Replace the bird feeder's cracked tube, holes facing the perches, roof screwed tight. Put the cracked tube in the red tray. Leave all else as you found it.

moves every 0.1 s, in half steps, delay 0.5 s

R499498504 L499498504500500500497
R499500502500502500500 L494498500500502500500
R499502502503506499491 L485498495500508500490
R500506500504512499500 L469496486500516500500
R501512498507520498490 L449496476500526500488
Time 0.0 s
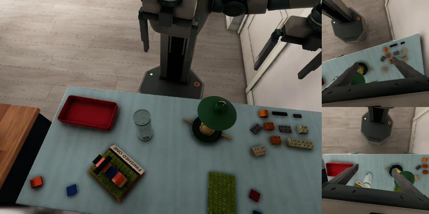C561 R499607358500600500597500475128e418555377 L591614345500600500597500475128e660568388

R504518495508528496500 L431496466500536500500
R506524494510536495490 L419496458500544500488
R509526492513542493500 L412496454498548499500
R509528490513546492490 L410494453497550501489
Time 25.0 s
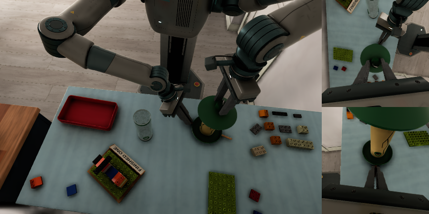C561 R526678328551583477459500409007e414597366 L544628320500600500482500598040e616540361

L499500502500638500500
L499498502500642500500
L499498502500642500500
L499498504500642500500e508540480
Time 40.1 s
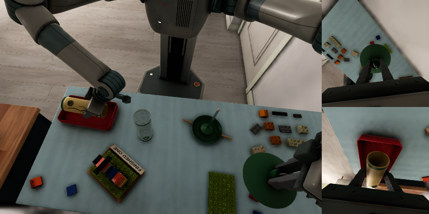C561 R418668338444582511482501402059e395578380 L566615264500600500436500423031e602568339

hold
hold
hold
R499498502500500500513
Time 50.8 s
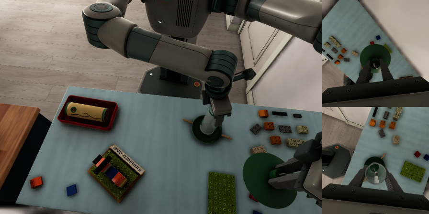C561 R545647320524597502510500401060e454582360 L566615264500600500436500423031e602568339

hold
hold
R499500504500500500519
hold
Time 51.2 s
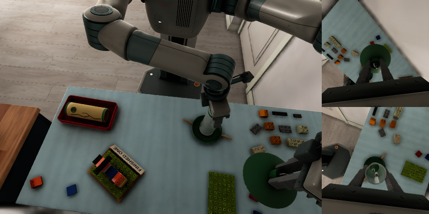C561 R545649320524597502510500401060e454583360 L566615264500600500436500423031e602568339

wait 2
R497494501
R496486501
R491470501
R487452500
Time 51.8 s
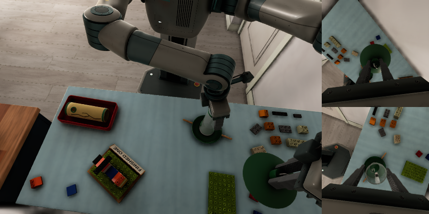C561 R545650320524597502510500401079e454583360 L566615264500600500436500423031e602568339

R480430502
R474412502501502498500
R457416510500510494500
R435444521500522485500
R420484536500532479500e362496518
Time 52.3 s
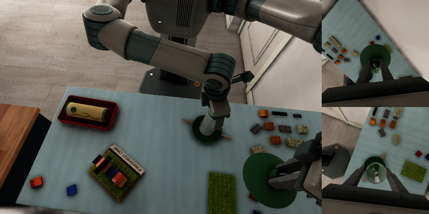C561 R545648320524597502510500401079e454583360 L566615264500600500436500423031e602568339

R414520540500538475500
R425554539500538473495
R441584534498538472500
R459608529498536474486
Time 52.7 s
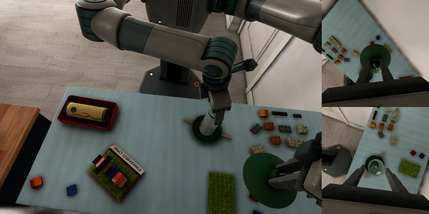C561 R541636320525597502509500400079e450576362 L566615264500600500436500423031e602568339

R474624521496534478500
R484628516496530480483 L497496510
R492628512495526482500 L492496520
R500614508496522486486e477582501 L482496545
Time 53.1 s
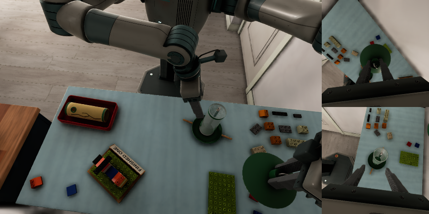C561 R528636326537593494488499401074e426576365 L565615264500600500436500423031e602568339

R510594503497514491500e502566494 L471496573
R518568497497508495497 L460494601
R521548494 L452494619
R517532493 L447494628
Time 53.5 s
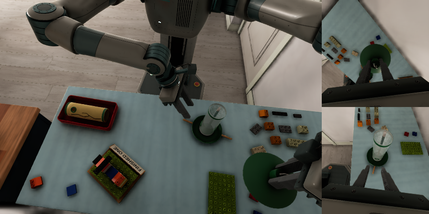C561 R522656329547587484468500405043e411589368 L566615264500600500436500423031e603568339

R512520495 L446496632e540490525
R507510498500498500474 L446496634
L447496636
L448498634
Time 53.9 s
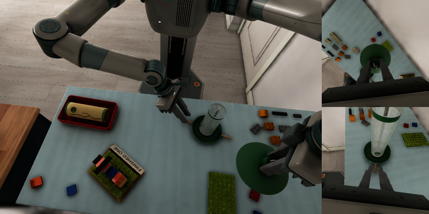C561 R523672330551583478459500409026e409600368 L563615271500600499436500423031e610568342

L447502630e509486511
L456514608
R499500502 L472532571
L487540536
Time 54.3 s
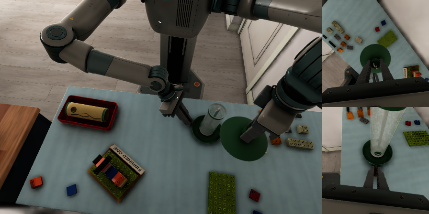C561 R526678328551583477459500409007e412604367 L553615295500600499436499423031e619566347

L494536513
L496522505
hold
hold
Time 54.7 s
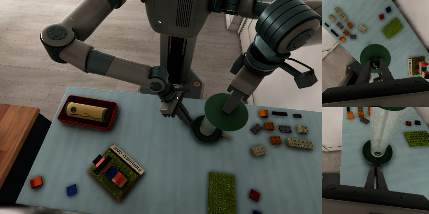C561 R526678328551583477459500409007e412604367 L545616316500600499436499423031e622564349

hold
hold
L499498502
L499500502
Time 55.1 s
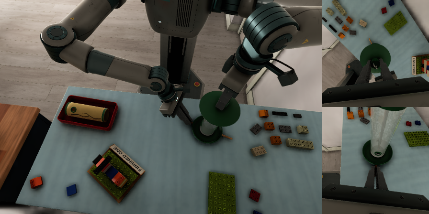C561 R526678328551583478460500409007e412604366 L544622320500600500437500423031e623567349

L499504502
L499508502
L499510504
L499510504
L499506504
L497504501
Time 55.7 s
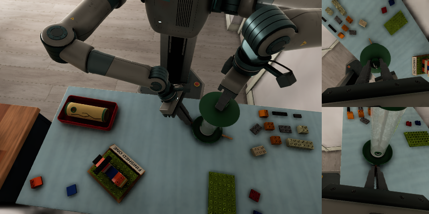C561 R526678328551583478460500408007e412604366 L544623320500600500436500423031e623567349

L497502501
hold
hold
hold
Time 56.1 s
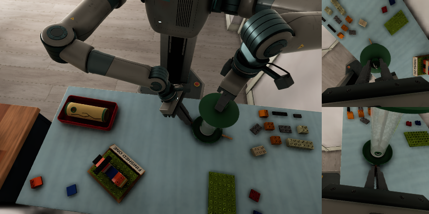C561 R526678328551583478460500408007e412604366 L544625320500600500436500423031e623568349

L499498504500496500500
L499500504500490500500
L499504504500482500500
L497508501500474500500e496498499
L497512501501468498500e496496499
L497512501501466498500e496496499
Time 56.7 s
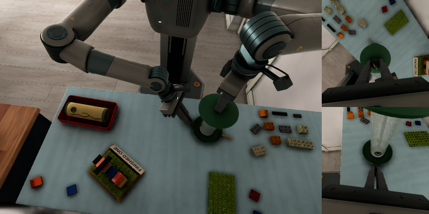C561 R526678328551583478460500409007e412604366 L544626320500600500436500423031e623569348

L499508504498472499500
L499504504498482499500
L499500504500490500500
L499500502500502500500
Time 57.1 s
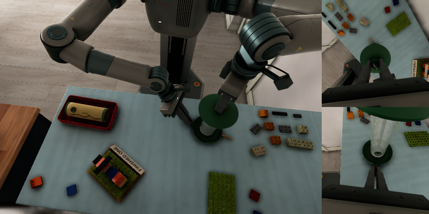C561 R526678328551583478460500409007e412604366 L544627320500600500443500418031e624569348

L497500501500538500500
L497500501500580500500
L497500501500612500500e497520491
L497500501500624500500
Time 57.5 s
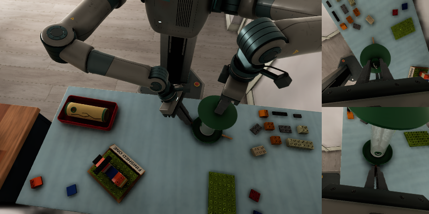C561 R526678328551583478460500408007e412604366 L544629320500600500458500409031e624568349

L499500502500628500500
L497500501500630500500e499526489
L497500501499630502500
L497500501499628502500e500518494
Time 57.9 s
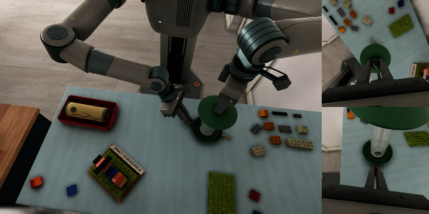C561 R526678328551583478460500409007e412604366 L544629320500600500443500418031e624570348

L497500503497628501500
L497500503499628502500
L497500503499628502500e499526491
L497500501499622502500
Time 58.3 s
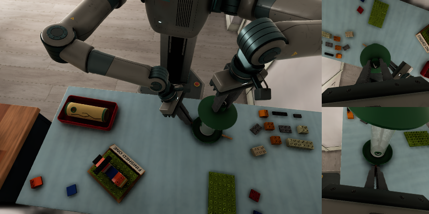C561 R526678328551583478460500409007e412604366 L544629320500600500403500477031e624573347

L497500501499588502500
hold
L497500501499516502500
hold
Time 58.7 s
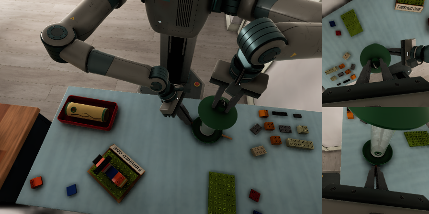C561 R526678328551583478460500409007e412604366 L544629320500600500413500549031e623576346

hold
hold
L497500503499500502510
L497500503499500502509
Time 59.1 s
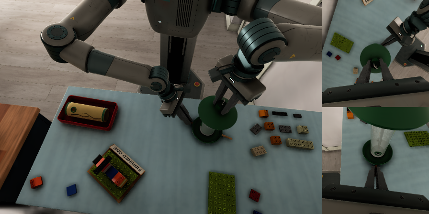C561 R526678328550583478460500409007e412604366 L544629320500600500450500587031e623579345

hold
L499498502
L499498502500474500500e497492501
L499498502500432500500
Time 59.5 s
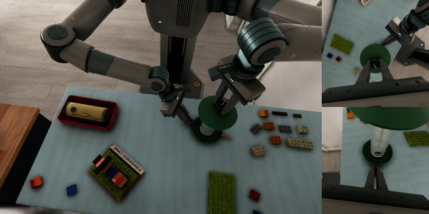C561 R526678328551583478459500409007e412604366 L544629320500600500454500589031e623579345

L499496502501390498500
L499496502501368498500e498476506
L497496501500360500500
L497498503500358500500
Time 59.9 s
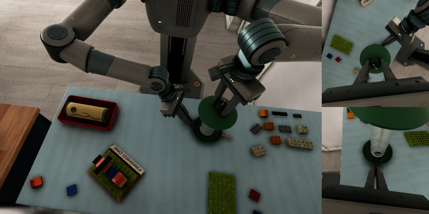C561 R526678328551583478460500409007e412604366 L544630320499600500453500588040e624580345

L499498504500358500500e498480506
L499498504500358500500
L499498502499358497500e496474507
L499498502501360498500
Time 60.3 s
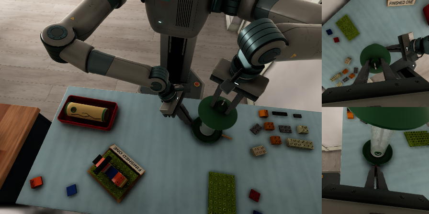C561 R526678328551583478460500409007e412604366 L544629320500600500412500547040e624577346

L497496501501360498500e494474506
L499496504500360500500
L499496504500358500500
L499498504500358500500e495472509
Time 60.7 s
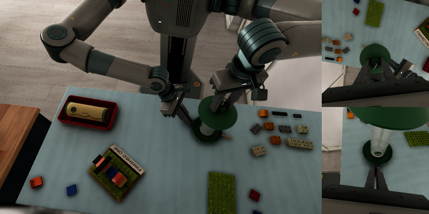C561 R526678328551583478460500409007e412604366 L544629320500600500406500467040e624573347

L499498502500358500500
L497498501501358498500
L497496501501358498500e491472508
L497496501500358500500
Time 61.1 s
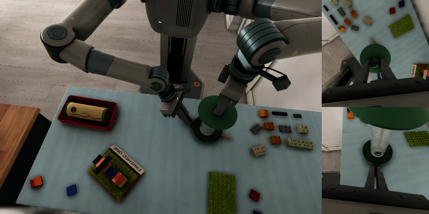C561 R526678328551583478460500409007e412604366 L544629320500600500460500409040e623569348

L499496504500358500500
L499498504500360500500e495474511
L499498502501360498500
L497498501500360500500
